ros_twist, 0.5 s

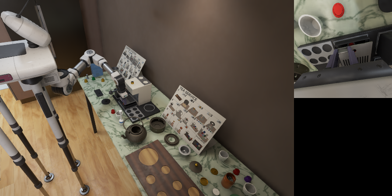R 639 -131 82, 13 1 -99, 0 100 1, 29. Base. Camera 193 -1096 964, 45 64 -62, 84 -54 4

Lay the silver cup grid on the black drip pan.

twist: {linear: {x: -0.002, y: -0.007, z: -0.015}, angular: {x: -0.03, y: 0.00, z: -0.02}}
gripper: {position: 0.010}
cmd_vel: {linear: {x: 0.000, y: 0.000}, angular: {z: 0.000}}
